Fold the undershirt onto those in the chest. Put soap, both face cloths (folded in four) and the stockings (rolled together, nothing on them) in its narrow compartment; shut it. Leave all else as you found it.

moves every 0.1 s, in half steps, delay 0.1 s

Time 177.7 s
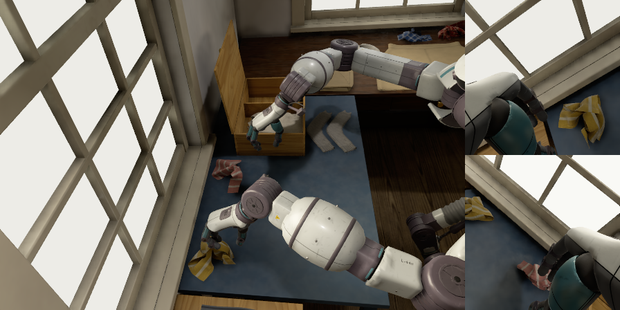C542 R506737520500600500400500494044t521526653i530590654m506590654e594709618 L470740416500600501599500488045t521474653i530410654m506409655e593707352

B518538475
B517536477
B516534478
B515533479
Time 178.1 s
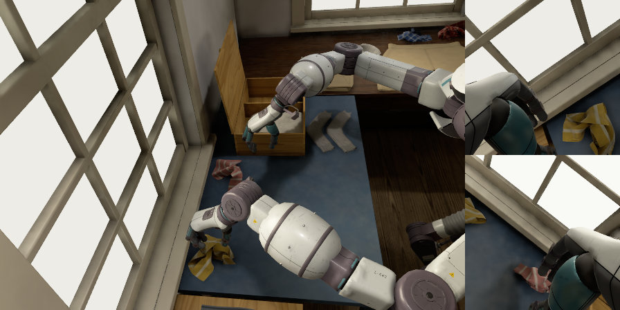C542 R502737519500600500400500501044t521526653i530590654m506590654e596709610 L459740417500600501598500482045t521474653i530410654m506409655e577707345

B514530480
B513527483
B511523485
B509520487
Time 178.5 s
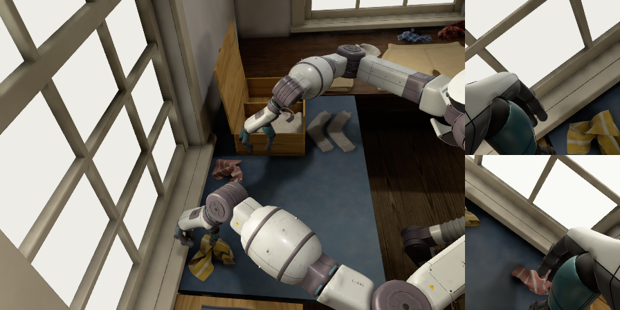C542 R498737517500600500400500506044t521526653i530590654m506590654e598709603 L450740419500600501597500476045t521474653i530410654m506409655e564707340

B507517489
B506513492
B504509494
B502505497
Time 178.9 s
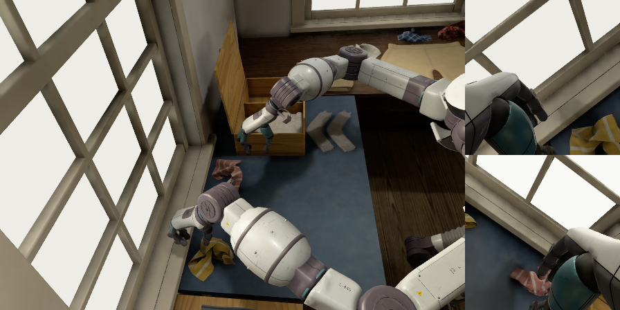C542 R497737517500600500400500509044t521526653i530590654m506590654e599709599 L446740420500600501596500474045t521474653i530410654m506409655e556707337

hold
hold
hold
hold
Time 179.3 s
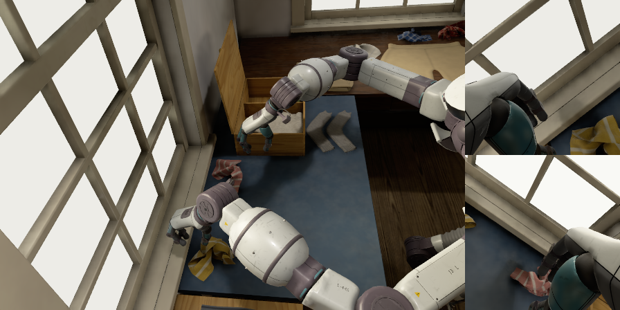C542 R497737517500600500400500509044t521526653i530590654m506590654e599709599 L445740420500600501596500473045t521474653i530410654m506409655e555707337

hold
L498500500500506500500t500495500i500503500m500504500
L498500500500512500500t500493500i500505500m500506500
L498502500500520500500
L498504498500524500500t500498500i500501500m500501500
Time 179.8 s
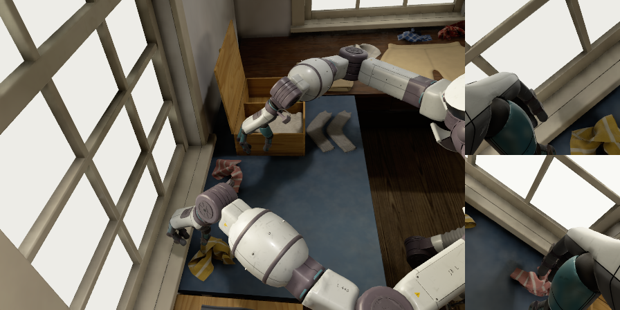C542 R497737517500600500400500509044t521526653i530590654m506590654e599709599 L445740420500600500595500470038t521471654i530413654m506413655e555708337

L495506497500530500500t500495499i500503500m500502500
L495508497500534500500t500499500i500501500
L496512499500536500500t500498500
L498516498500534502500t500502500
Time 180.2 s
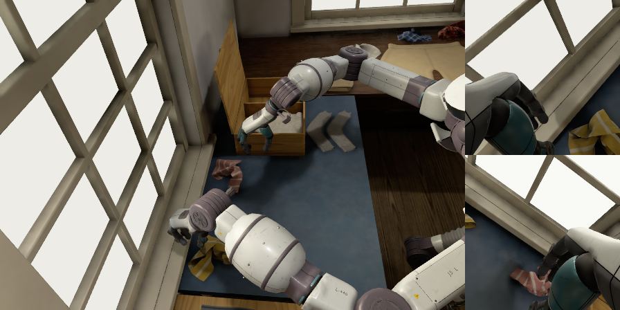C542 R497737517500600500400500509044t521526653i530590654m506590654e599709599 L444741420500600500587500451030t521466653i530416654m506416655e555710337

L496520499500534502500e495512507
L496524499502534500500
L496528499502536500500
L498534498502536500500
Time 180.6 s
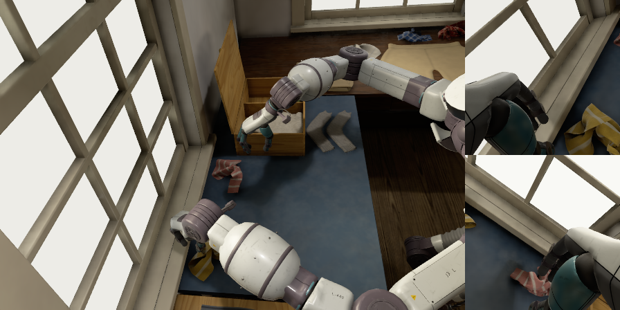C542 R497737517500600500400500509044t521526653i530590654m506590654e599709599 L443745419500600501571501429032t521468653i530416654m506416655e554714340

L498540498500534500500
L498544498500534500500
L498554498500534502500
L496560499502536502500
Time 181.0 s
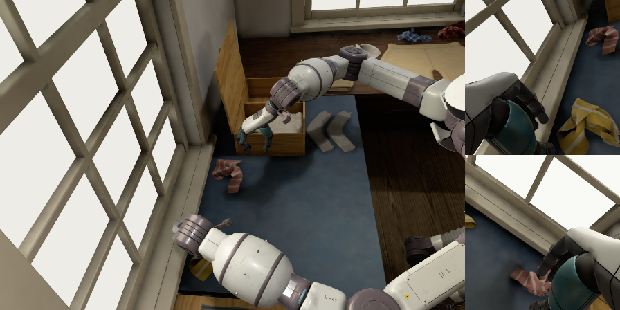C542 R497737517500600500400500509044t521526653i530590654m506590654e599709599 L443752419500600501554501416032t521468653i530416654m506416655e552718343

L496574499502534500500i500501500e488530531
L498582498502534500500e487530534
L500590500502530502500
L500592498502524502500
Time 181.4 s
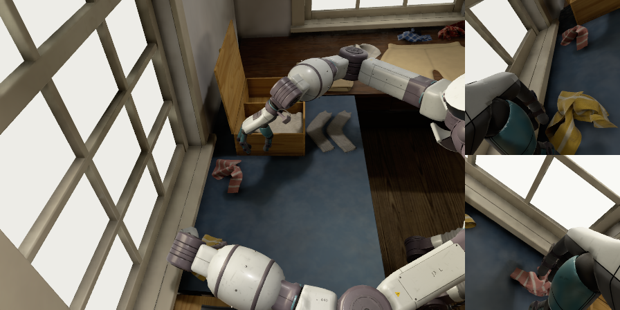C542 R497737517500600500400500509044t521526653i530590654m506590654e599709599 L442766419499600503532503405031t521468653i530416654m506416655e550724349

L500584500502516502500
L500570498500510500500
L500552500500506500500
L500536500500504500500
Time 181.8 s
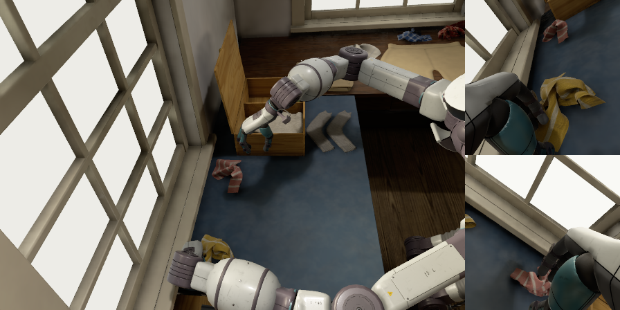C542 R497737517500600500400500509044t521526653i530590654m506590654e599709599 L442784419499600505519505402031t521468653i530417654m506416655e549734355

L500518500
hold
L500500500
hold
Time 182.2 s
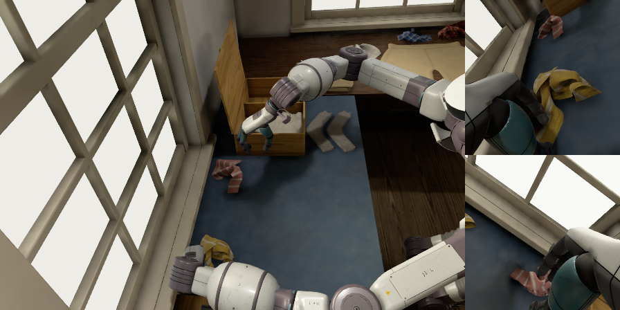C542 R497737517500600500400500509044t521526653i530590654m506590654e599709599 L442788419499600505518505402031t521468653i530417654m506416655e549735355

hold
L500504500
L500506500
hold
hold
L500506500
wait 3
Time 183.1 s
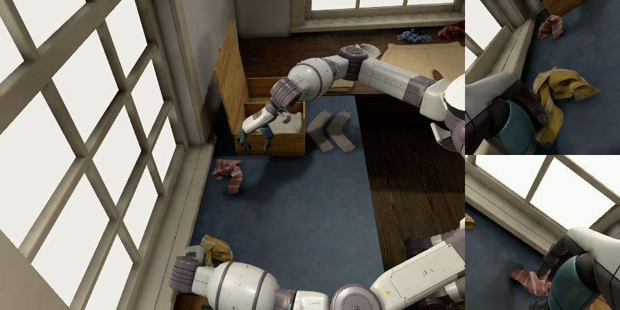C542 R497737517500600500400500509044t521526653i530590654m506590654e599709599 L442788419499600505518505402031t521468653i530417654m506416655e549735355

Lt500497500i500503500m500504500
L498506502t500496500i500504500m500505500
L499506504i500505500m500506500
Lt500495500i500505500m500506500
L499506504i500505500m500506500
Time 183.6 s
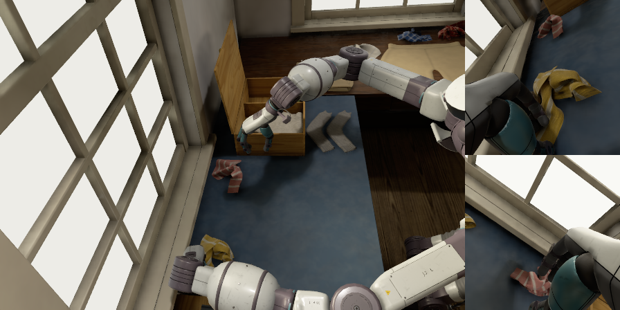C542 R497737517500600500400500509044t521526653i530590654m506590654e599709599 L442788419499600504518504402024t521466653i530421655m506422655e549735356

Lt500495500i500505500m500506500
L499508504t500495500i500505500m500506500e500498500
L499508504t500494500i500505500m500506500e500498500
L499508504t500493500i500505500m500506500
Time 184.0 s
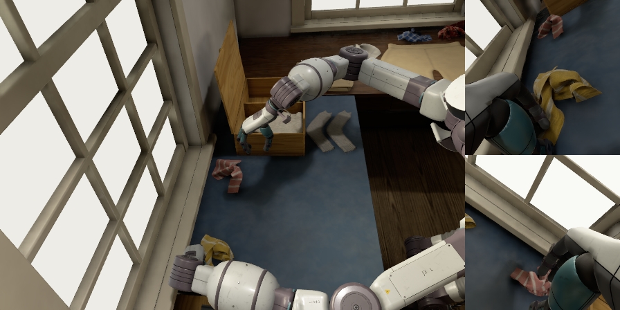C542 R497737517500600500400500509044t521526653i530590654m506590654e599709599 L442788420499600504518504402015t521463654i530427655m506429655e549735356

L499508504t500493500i500505500m500506500
L499508504t501492499i500505500m500506499
L499508504t500492499i500505500m500506499
L499508504t500492499i500506500
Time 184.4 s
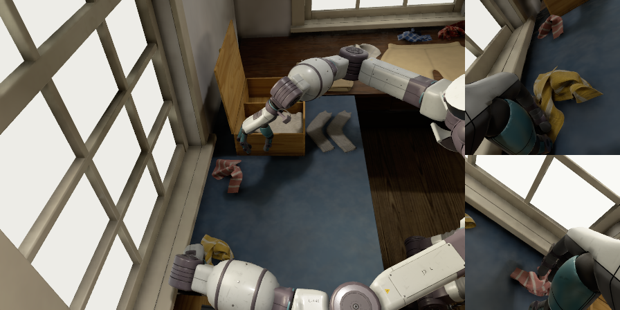C542 R497737517500600500400500509044t521526653i530590654m506590654e599709599 L442788420499600504518504402002t521457654i530433655m506436655e549734356

Li500506499
Lt500494500
Lt500494500
Lt501493499
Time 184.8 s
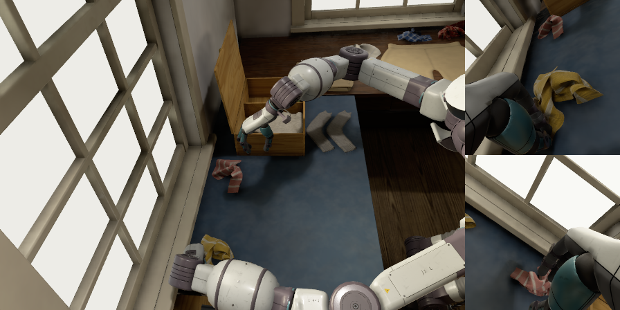C542 R497737517500600500400500509044t521526653i530590654m506590654e599709599 L442788421499600504518505402000t521453654i530437655m506439654e549734356

Lt501495499i500501500
Lt502487495i499508497m500503498
Lt503478491i499515494m500506497
Lt503471488i499519492m501509496
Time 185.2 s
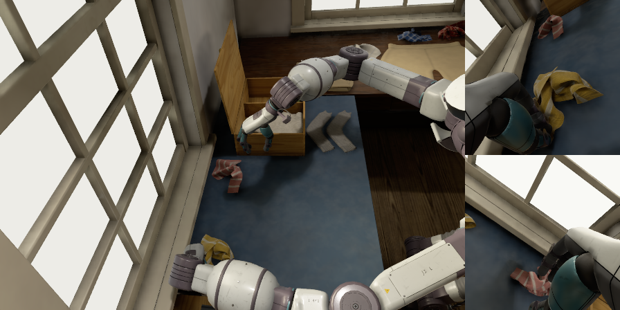C542 R497737517500600500400500509044t521526653i530590654m506590654e599709599 L442788421499600504518505402000t521450654i530437655m506440654e549734356

Lt504473489
Lm501506497
Li494515493
hold
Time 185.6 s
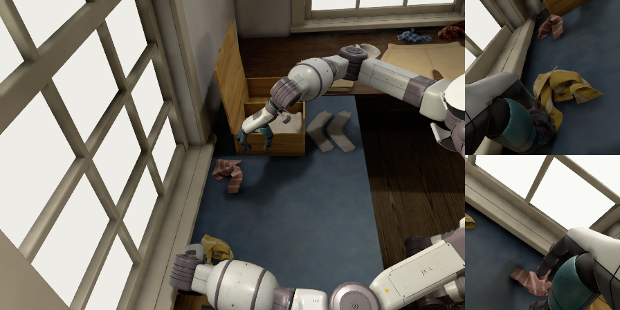C542 R497737517500600500400500509044t521526653i530590654m506590654e599709599 L442788421499600505518505402000t521446652i535441654m507441654e549735356

L500500500
L500494498i500519492
L500484500
L502474502500498500500
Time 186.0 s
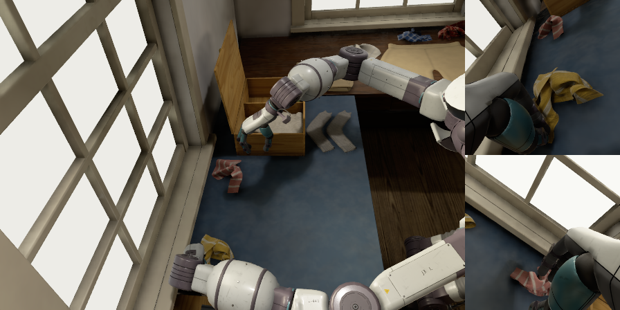C542 R497737517500600500400500509044t521526653i530590654m506590654e599709599 L442787421499600505518505402000t518447652i526436655m507440654e549734356

L505462503500496500500
L507454503500494500500
L509450504502492500500t503502501i504500500m499495501
L513452505502490500500e508480470
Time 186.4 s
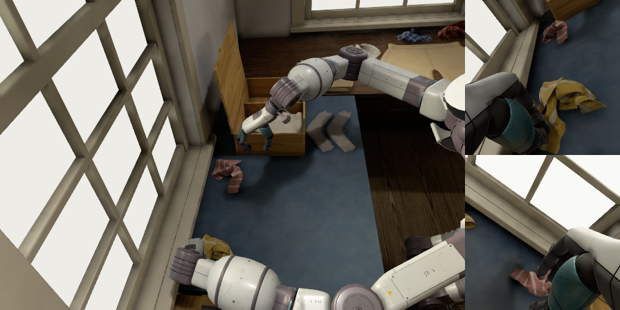C542 R497737517500600500400500509044t521526653i530590654m506590654e599709599 L443780421499600505521505402000t518447652i526436655m507440654e549732354

L516454509500488500500e515480464
L521454512500484500500t502500500i500502499m500498500e514480462
L519460512500484500500t502498499
L516470509502488500500t502499499i500502499
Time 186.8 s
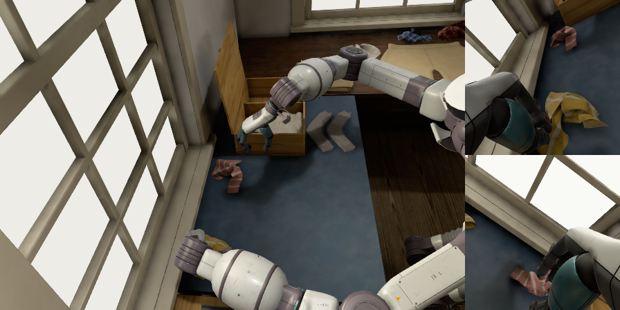C542 R497737517500600500400500509044t521526653i530590654m506590654e599709599 L447771423499600505530505405000t519448653i530435655m506436655e552729347

L510484506502492500500t502499500i500501499
Lt502498500i500502499
Lt502498499i500502499m500501499
Lt502499499i500502499
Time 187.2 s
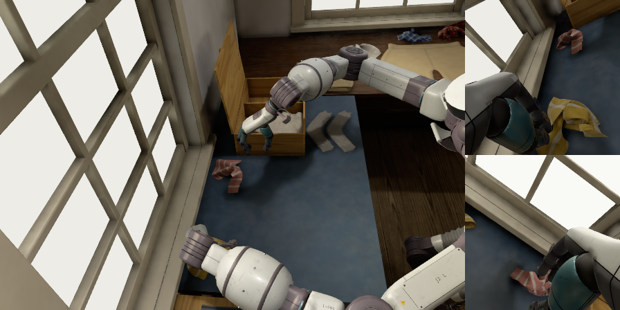C542 R497737517500600500400500509044t521526653i530590654m506590654e599709599 L448768424498600505535505406000t519447653i530435655m506436654e553727343

Lm500501500
Rt500502500m500499500
R501500494500494500500t500505500i500496500m500496500 L503494493498498500500t501507501i500493501m500492501
R503502487500488500500i500493500 L505488487498494500500t501522502i501475503m500476503
R505504478500480500500t500504500i500491500m500496500 L511480477498490500500t502527502i502465502m500472502
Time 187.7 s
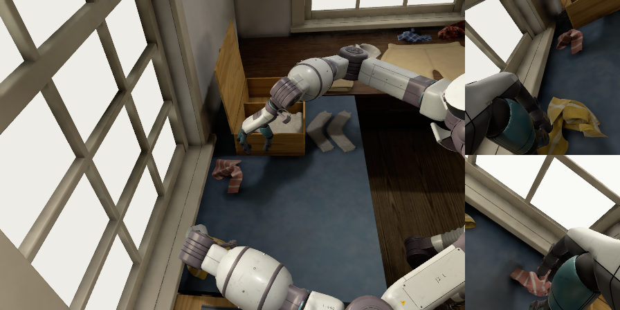C542 R497737517500600500400500508041t521527653i530590654m506589654e599709599 L449767424498600505535505406000t519449652i530434655m506435654e553727343

R506504472500472500500t500503500i500496500m500496500 L516476472498486498500t501528500i500476500m500474500
R505506466500466500500t500503500i500497500m500496500 L519472465498482498500t500519500i499487498m500485498
R503508460500464502500t500503500m500496500 L520470463498482498500t500510499
R502512454502464502500t500501500m501500500 L522468460498482498500
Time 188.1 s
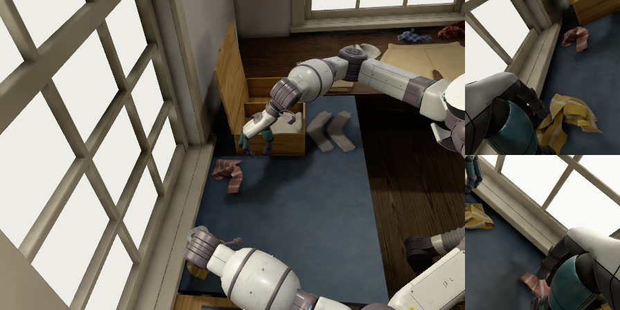C542 R498738512500600501401500490031t522532653i530582654m506584654e598710598 L451763418498600503543503410055t521479654i531404656m506404656e557725336

R504512452502462502500t500508498i500495499m500498499 L524468462498480498500
R503514448504462501500t500502500i500500501m500499500e482504485 L527468463498480498500e531476454
R500516447504462501500t500504499i500499500e480504482 L531470464500480498500e531478454
R500518443504464501500t500497501i500502501m500501501e474506477 L531470466500480498500e533480456
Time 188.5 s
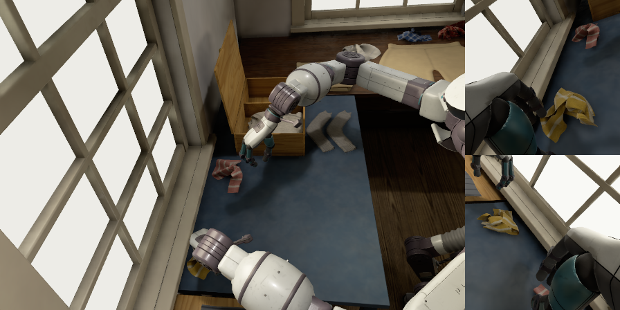C542 R498741502499600503407500464022t522537652i530579654m506582654e595712596 L456757411499600501555501417061t521483653i530401655m506402655e563721327

R497520441505464503500t500498501m500500501e472512475 L533474466500480498500e536484457
R496522437505464505500e469512470 L534474470498480498500
R498524435505462505500e468514468 L535476472500480498500
R497524431505464505500e466514465 L535476474500480500500
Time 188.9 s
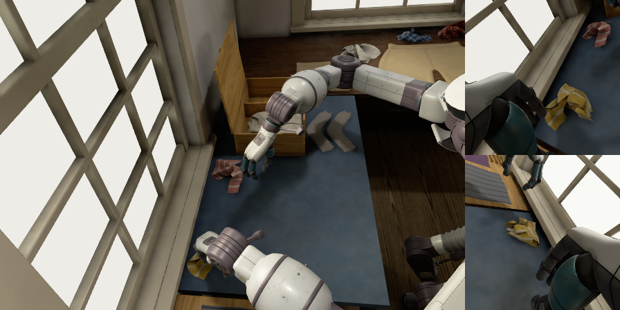C542 R497745489495600507421500439026t521535653i530581655m506582655e588714589 L464750403500600500568500427061t521483653i530401655m506402655e571717316

R494526428506464507500e465512463 L538476475500480500500
R493528422506464507500 L540478479500480498500
R492528420504464509500 L542478478500480498500
R494532417504464509500 L544482478500480500500
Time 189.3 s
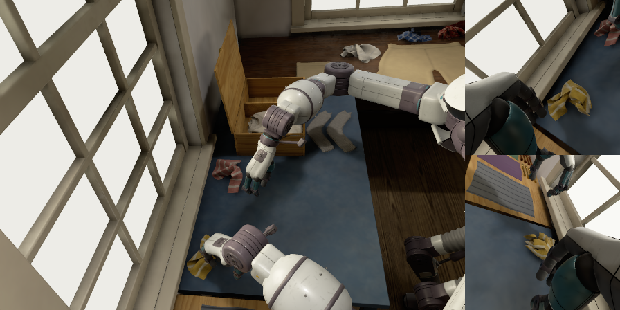C542 R496750476489599510436501423026t521535653i530581655m506581655e582716583 L470746399500600500577500436061t521483653i530401655m506402655e576715311

R493534413505464511500 L546482477500482500500
R484534411505466513500e458514438 L547482479500482500500
R476536411505468513500e459514435 L549482479500480500500
R466540413505472515500e461516433 L549484483500480500500
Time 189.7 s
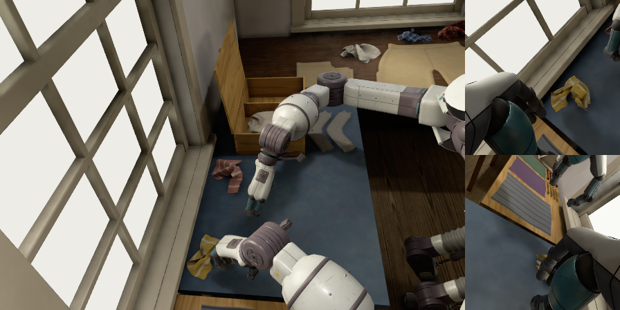C542 R493756459480597510457500410026t522535653i530581655m506581655e574720572 L479742394500600500585500447061t521483653i530401655m506402655e584713304

R463542416504474518500e462522431 L551486482500480498500
R457542417504476518500 L552488484500482498500
R456540422504480518500 L550488487500482498500
R458534431502484516500 L544490488500484500500
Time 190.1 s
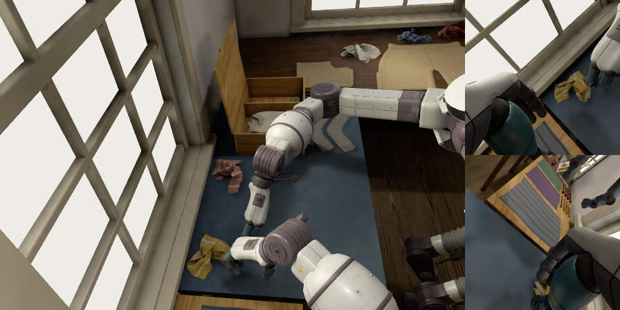C542 R485764442468594509475500403026t522535653i530581655m506581655e566724558 L490739391500600500591500459061t521483653i530401655m506402655e591711299

R465530442501486514500 L539492491500488500500e527488484
R472524459501490512500 L529494494500490500500
R483516469500492508500 L522496497
R490508484 L512498499502496498500
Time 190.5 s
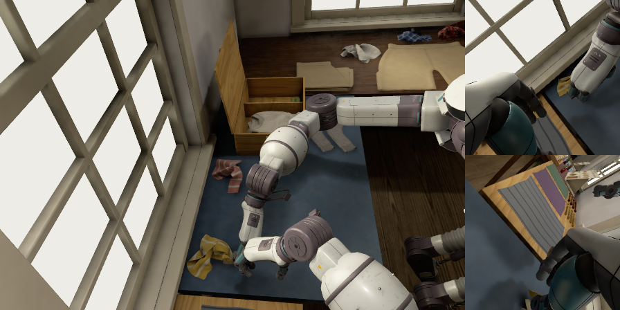C542 R477770429459591507485500401026t522535653i530581655m506581655e561728546 L498738388499600500595501468061t521483653i530401655m506402655e597710295

hold
R498500502500500502500
R500500502
hold
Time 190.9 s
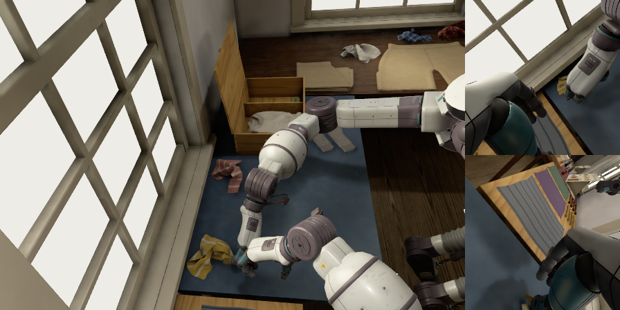C542 R476771427457590506487500401026t522535653i530581655m506581655e561729544 L499737388500600500595500470061t521483653i530401655m506402655e598710295

R500502498
R497508497
R493518495500500502500
R490524494501500504500e499506494
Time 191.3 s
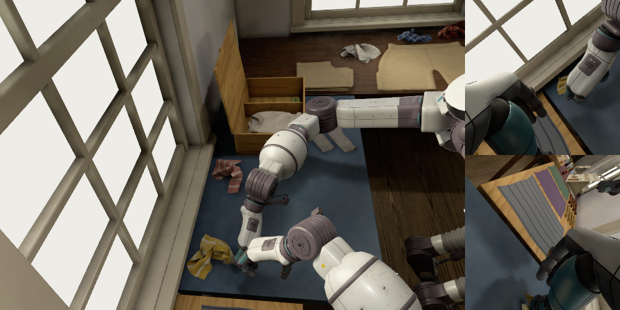C542 R476772427457590506487500401026t522535653i530581655m506581655e561729544 L499737388500600500595500470061t521483653i530401655m506402655e598710295

R486530493501500504500
R482530494501500504500
R477532497
R474530502
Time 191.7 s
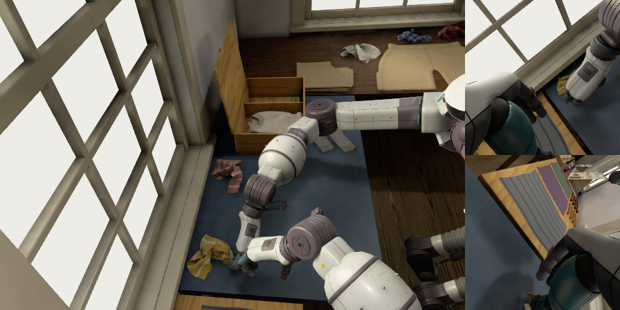C542 R473777426454589506487501401026t522535653i530581655m506581655e560731542 L499737388500600500595500470061t521483653i530401655m506402655e598710295

R472524502498500502500
R474518504
R478514503
R484508502
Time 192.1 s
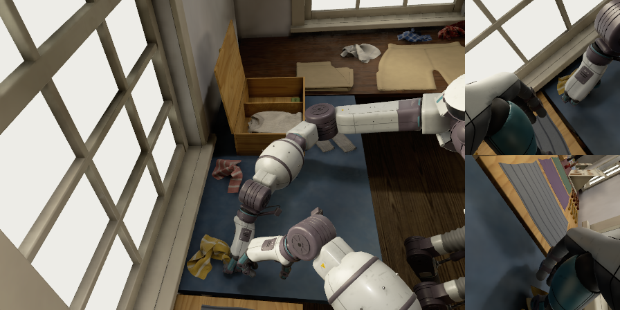C542 R467783426454588506487500401026t522535653i530581655m506581655e560735539 L499737388500600500595500470061t521483653i530401655m506402655e598710295

R490504500
hold
hold
hold
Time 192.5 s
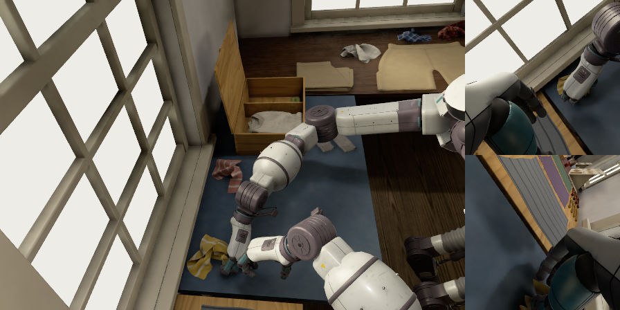C542 R465783426453588506487500401026t522535653i530581655m506581655e560735538 L499737388500600500595500470061t521483653i530401655m506402655e598710295

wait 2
Rt500504500i500495500m500496500
Rt500506500i500494500m500494500
Ri500494500
Rt500505500i500494500m500494500
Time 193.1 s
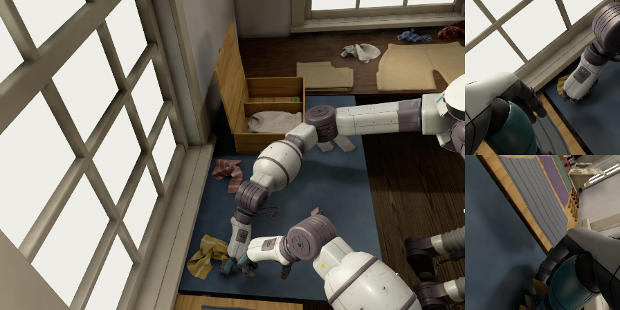C542 R465783426453588506487500401017t522539653i530576655m506577655e560735538 L499737388500600500595500470061t521483653i530401655m506402655e598710295

Rt500505500i500494500m500494500
Rt500505500i500493500m500494500
Rt500505500i500493500m500494500
Rt500505500i500493500m500494500
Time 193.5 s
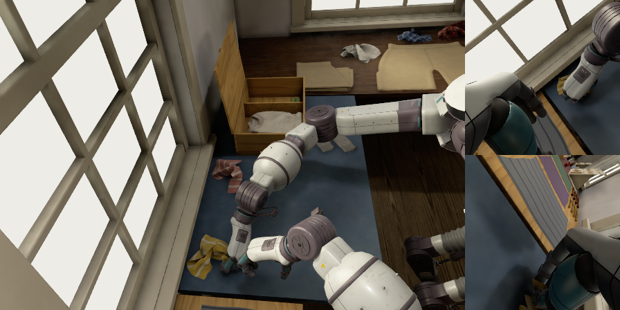C542 R465783426453588506487500401005t522544653i530569655m506570655e560735538 L499737388500600500595500470061t521483653i530401655m506402655e598710295

Rt500505499i500494499m500494499
Rt499505500i500494499m500494500
Rt500504499m500494499
Rt500511497i500490497m500496498
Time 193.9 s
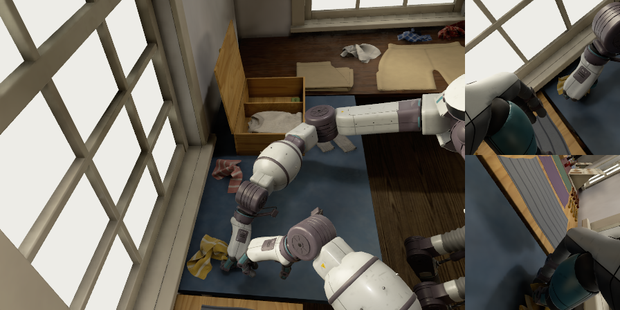C542 R465783426453588506487500401000t522546654i530566656m506565656e560735538 L499737388500600500595500470061t521483653i530401655m506402655e598710295

Rt502522492i499482493m501492495
Rt503530488i499478490m501491494
Ri498478491
hold
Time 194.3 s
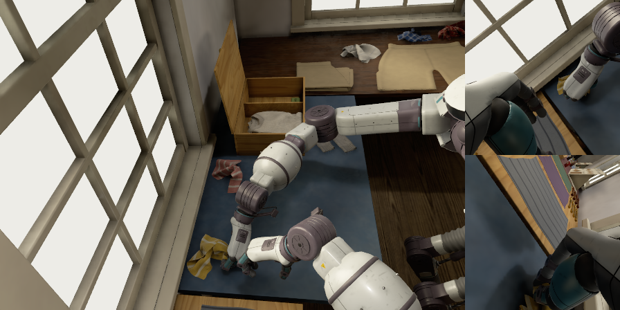C542 R465783426453588506487500401000t520548653i528564655m506562654e560735538 L499737388500600500595500470061t521483653i530401655m506402655e598710295

hold
hold
Rt504527489i497483492
R500496502
R500490502500502498500
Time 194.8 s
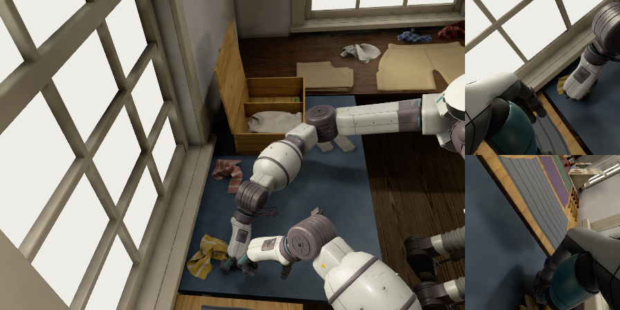C542 R465783426453588506487500401000t520548653i531560654m506562653e560735538 L499737388500600500595500470061t521483653i530401655m506402655e598710295

R501478504
R501468506499504496500e497476505
R504458507501506494500
R505448511500508492500
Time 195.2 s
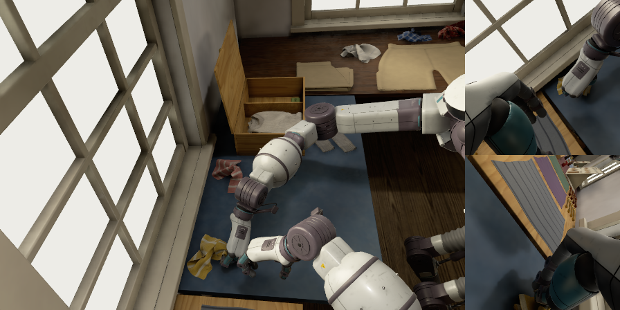C542 R465779427455589507485500401000t520548653i531560654m506562653e560733539 L499737388500600500595500470061t521483653i530401655m506402655e598710295

R507442511498508492500
R505442515498510490500
R505442513497512488500
R507440515497514486500e495460505
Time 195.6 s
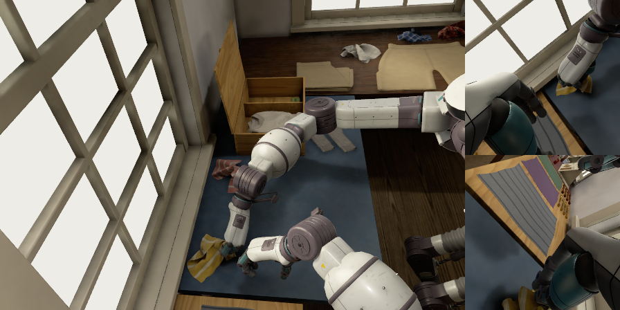C542 R467768430461592508478500402000t520548653i531560654m506562654e559727540 L499737388500600500595500470061t521483653i530401655m506402655e598710295

R507448513497514486500
R505460511499512488500
R504478507
hold
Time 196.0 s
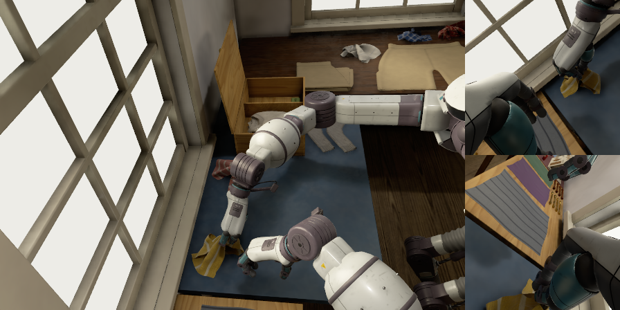C542 R469758432470595510470500405000t520548653i531560654m506562654e559721541 L499737388500600500595500470061t521483653i530401655m506402655e598710295

R500498500
hold
hold
hold
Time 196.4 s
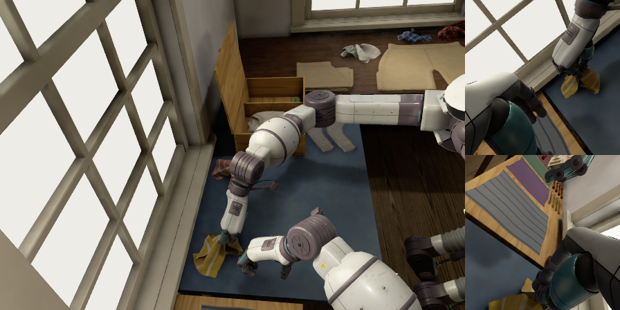C542 R469757433470595510470501405000t520548653i531560654m506562654e558720541 L499737388500600500595500470061t521483653i530401655m506402655e598710295

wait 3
R501486506497506497500 L500502502502502500500t500497500i500503499m500502499
R503468514497510495500 L501502504506504499500t500499500i500501499m500501499
R505446521496516493500 L502504508512506497500t501492499i500505499m500503499
R508434527497520488500e503462514 L504504509515506495500t500499500i500501500m500501500
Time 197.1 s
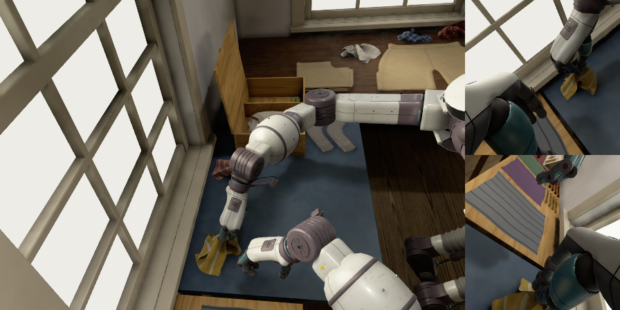C542 R469754434473596510466500406000t520548653i531560654m506562654e559718542 L499738389501600503595500468058t521481653i530403654m506403654e598710295

R511426530495522489500e504454520 L505508511517508494500t500497500i500503500m500504500
R511426532495522489500e507454523 L503508512519508494500t500493500i500505500m500502500
R514430536495524489500e510458526 L503510512519508492500t500500501i500501500m500500501
R515430538495526489500 L503506512517508492500t500499500i500501500m500500501
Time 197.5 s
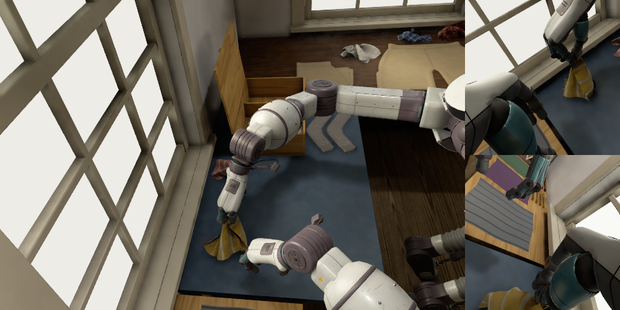C542 R473738441483598510450500413000t520548653i531560654m506562654e560708547 L500739392507599516593500462047t522475653i530408654m506406654e600711294

R516430537494526491500 L503508512517508494500t500503500i500499500m500501500
R519434539494526491500 L503508512517506494500t500501500m500502500
R519434541494526491500 L503508512519506492500
R523436540494526491500e517458531 L503508512519508492500
